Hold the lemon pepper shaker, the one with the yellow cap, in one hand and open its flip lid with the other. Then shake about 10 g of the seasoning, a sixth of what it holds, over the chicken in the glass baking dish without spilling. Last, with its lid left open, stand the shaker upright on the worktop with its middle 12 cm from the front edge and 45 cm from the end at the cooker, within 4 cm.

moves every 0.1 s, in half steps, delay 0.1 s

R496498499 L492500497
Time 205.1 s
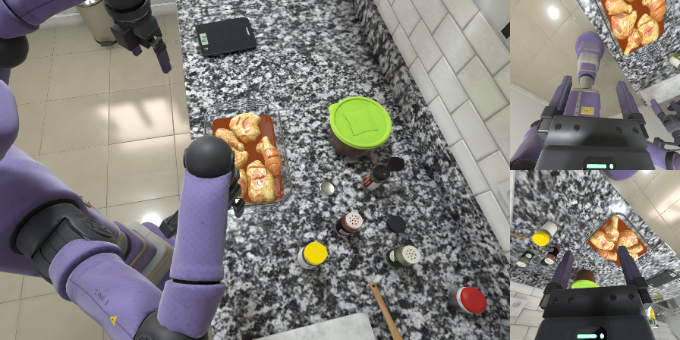C566 R487627295500600499417500556068e477590241 L450604361500600500583500444068e400576342

R506506496502492494500
R520516490505478487500
R535526485505466479500e507544481
R546532484505454472500e495532473
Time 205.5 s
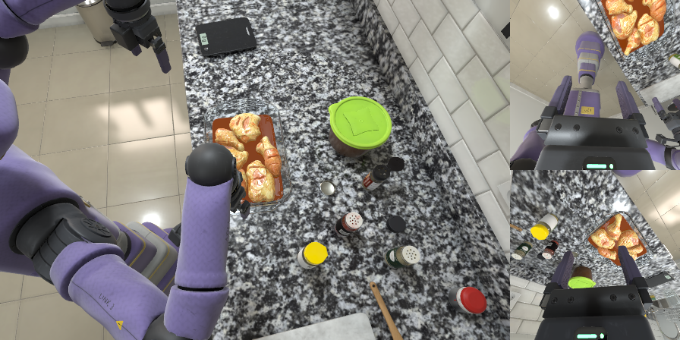C566 R492631294509600503410507543068e478596238 L450604361500600500583500444068e400576342

R549536481505448468500e478508465
R550538477502446463500
R550540477499444460500
R548540479496444458500
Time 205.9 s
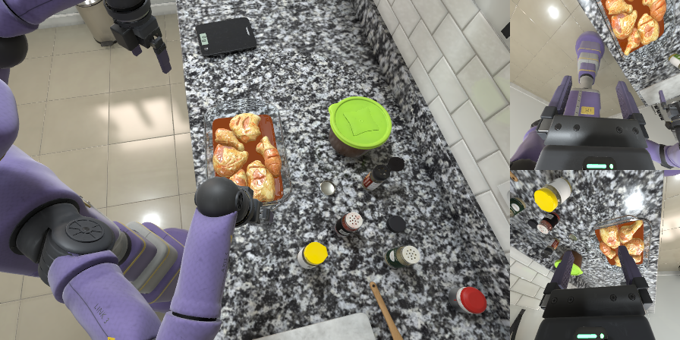C566 R504640290531594514405531504068e471595230 L450604361500600500583500444068e400575342

R546538478492448457500
R544538477490450456500 L496502499
R540538478486450455500
R535536478485452452500
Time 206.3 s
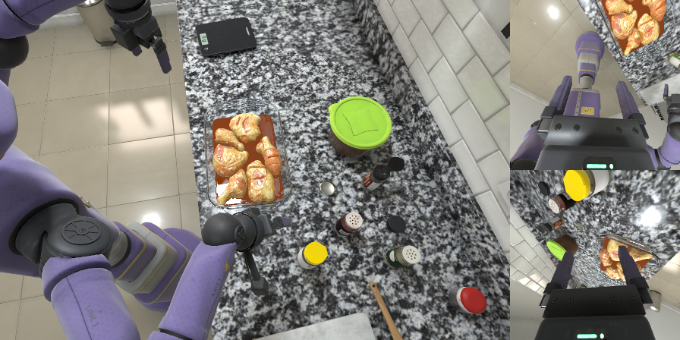C566 R515649285552582524426558466068e466593226 L450604361500600500583500444068e400576342

R531536479481456451500
R527536478479458450500
R525538477475462449500
R521538478474464448500
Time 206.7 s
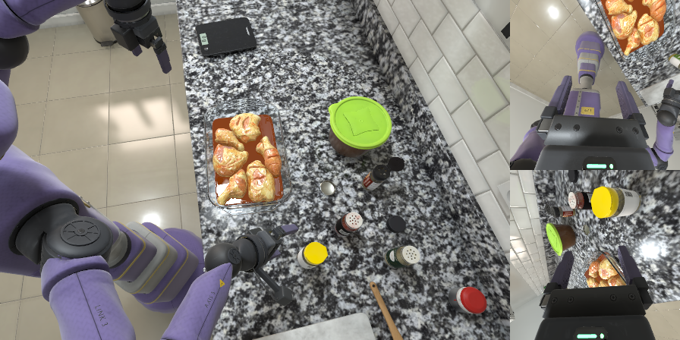C566 R522658281571563532466570437068e466598224 L450604361500600500583500444068e400576342

R518536479472466448500
R516538478470470447500
R512538479468476446500e519546507
R507536479466478446500e528542518
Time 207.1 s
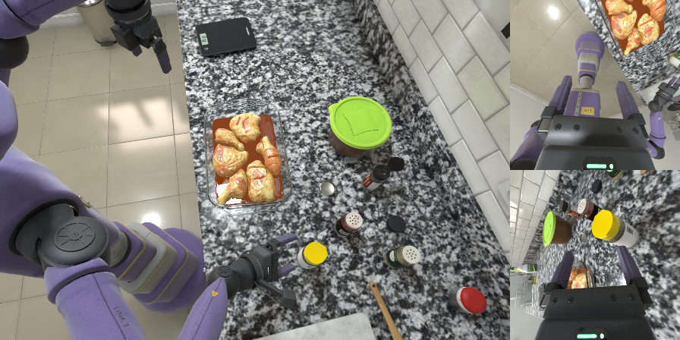C566 R526667276583540538510558419068e468608223 L450604361500600500583500444068e400576342

R505534479464480445500e535538527
R503534478464484445500e547536546
R498532480467488448500e552540558
R495530483470492453500
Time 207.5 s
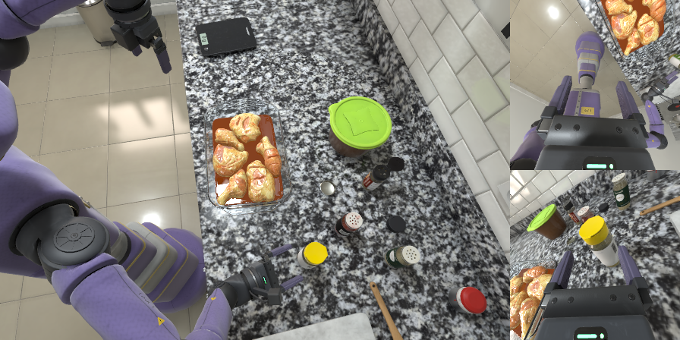C566 R527675272589515543539524411068e477616232 L450604361500600500583500444068e400576342

R494524487473496461500
R495518490481498470500
R494510492490500482500
hold
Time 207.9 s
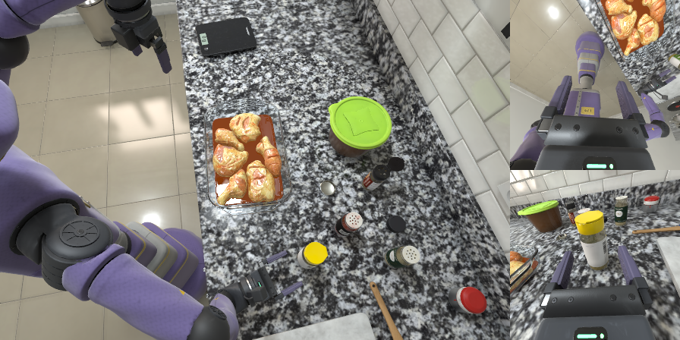C566 R527679270590500545545501410068e481624240 L450604361500600500583500444068e400576342

R498498499498502499500
R498498499
hold
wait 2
R496496499
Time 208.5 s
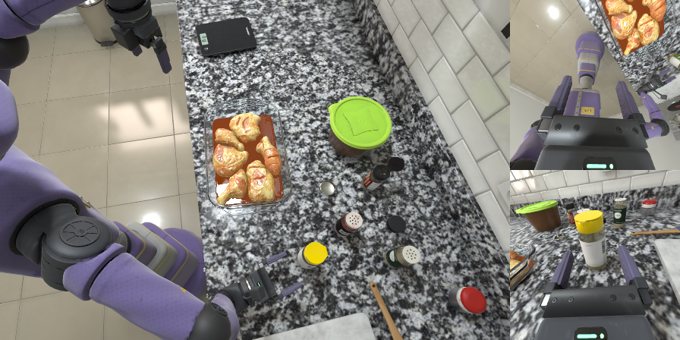C566 R527679269590500544544500410068e481624240 L450604361500600500583500444068e400576342

hold
R496498499
hold
hold
R507508509
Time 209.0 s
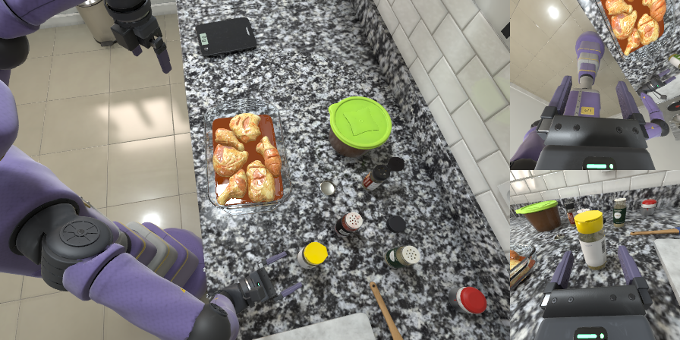C566 R527679269590500544544500410068e481624240 L450604361500600500583500444068e400576342

R519518519
R531520526e505528523
R539518527e502528520
R539510522500502500500e503520520
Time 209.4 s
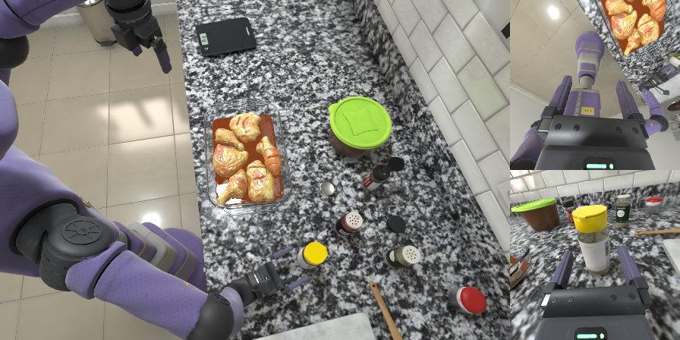C566 R534684275590500544544500410068e482629245 L450604361500600500583500444068e400576342

R538500520
R538496520
R536496519
R525498513
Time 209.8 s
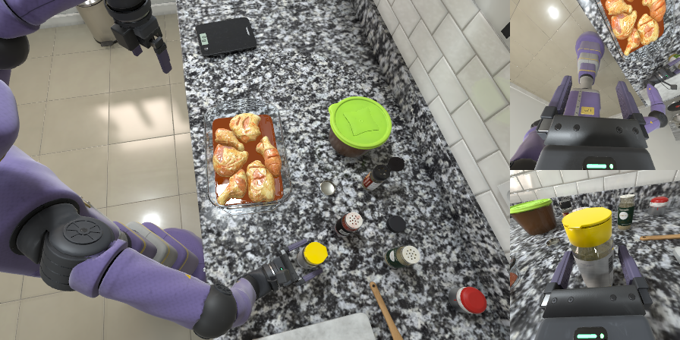C566 R543684279590500543543500410068e483631249 L450604361500600500583500444068e400576342

R514496507
R505496504
hold
hold
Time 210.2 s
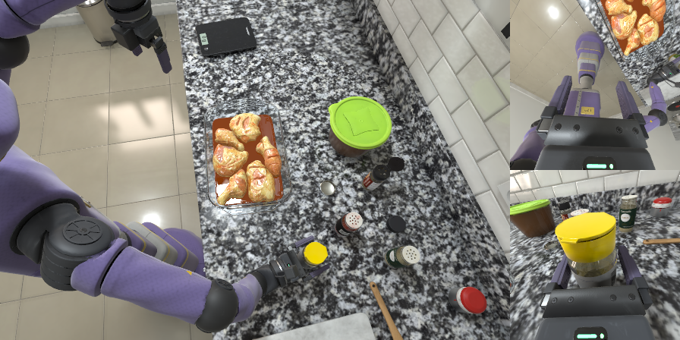C566 R546684280590500543543500410068e484632250 L450604361500600500583500444068e400576342

R498498499500500500460
R498498499500500500460
R496496499500500500460
hold
R496498501500500500460
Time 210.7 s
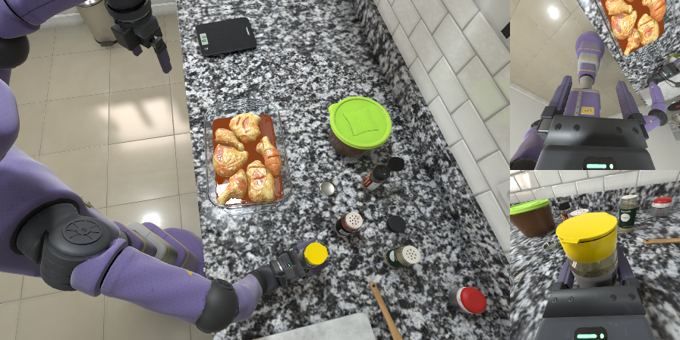C566 R546684280590500543543500410054e484632250 L450604361500600500583500444068e400576342

R496498501500500500490
R496498501500500500490
R496496499500500500490
hold
hold
hold
R496498501
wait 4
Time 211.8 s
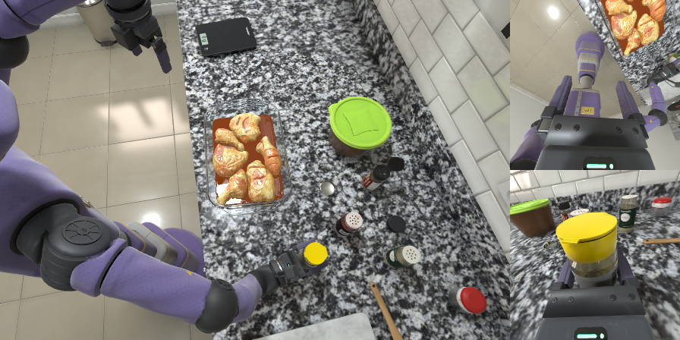C566 R546684280590500543543500410054e484632250 L450604361500600500583500444068e400576342

R496478499 L501510490495496490500
R496456499 L510520482491492478500e465490528
R496438501 L515528476487488470500e456496542
R494426504501496498500 L521532469483486464500e456506548
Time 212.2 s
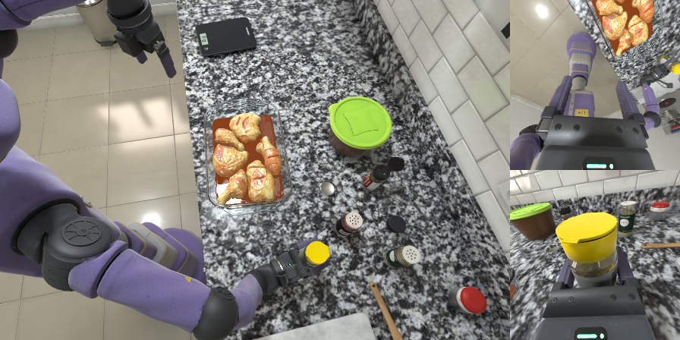C566 R546676280590501543543500410054e483625244 L453608358513599494585486449068e392574348

R483424517501490498500 L527532465478486459500e458516549
R470430532501482498500 L531532466477484456500
R454444554501472498500 L531532466475484457500
R441460571501464498500 L532532464474486459500
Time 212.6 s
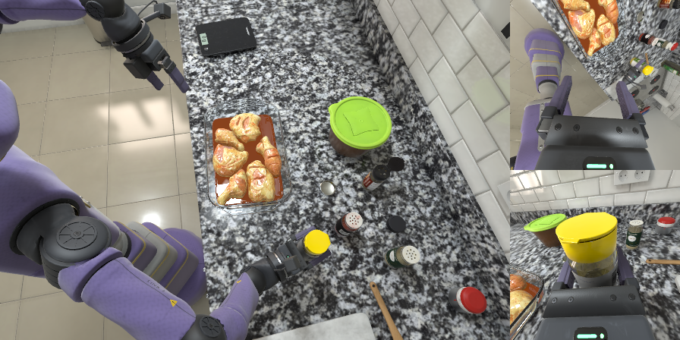C566 R540662288584500554554500416054e479616235 L461616350544588482580452464068e383577357

R434476579501460498500 L529532466472488458500
R431488582500458500500 L528532468470488458500
R426492584500456500500 L528530468470488458500
R424494584500456500500 L529530466470488460500
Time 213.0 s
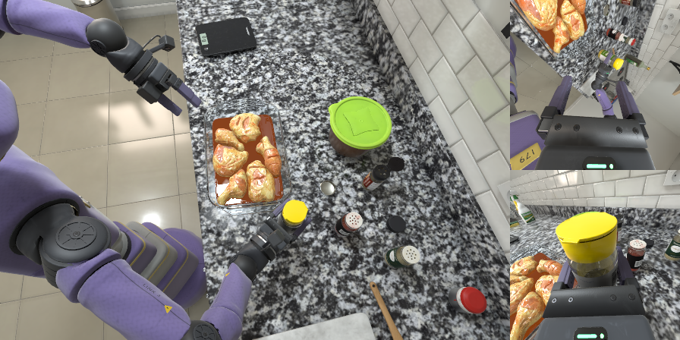C566 R525658306564500577577500436054e479616235 L468623343570565471563424485068e379583364

R425494582500456500500 L527530465469490462500
R425492580500456500500 L525530466469492462500
R423494581500456500500 L525530466468494459500
R425494580500456500500 L524528468467496461500
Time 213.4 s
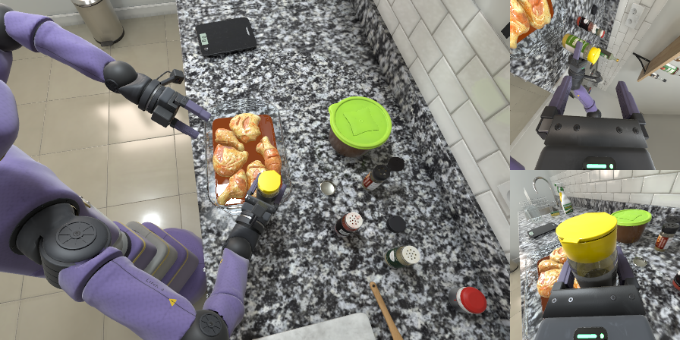C566 R509657324536500593593500464054e482619240 L475630336587534464539408509068e383594368

R429494575500460500500 L521526469470496464500e521618520
R437494565500464500500 L516524474473496467500
R449494548500472500500e515510537 L511518481479498476500
R463496534500480500500 L507510486485500482500
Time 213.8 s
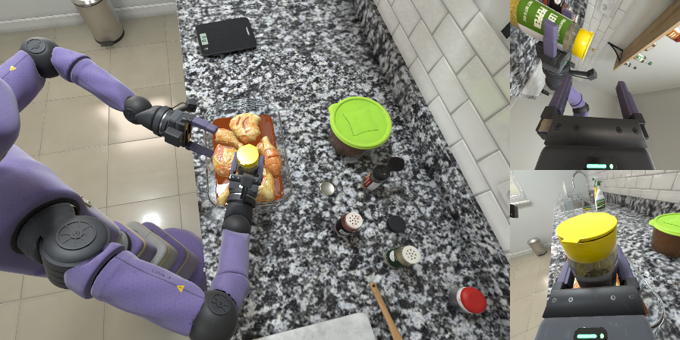C566 R497656338511500599599500489054e485622247 L480635331592505462517406528068e386618370

R477498517 L500504489491500490500
L496502494
hold
hold
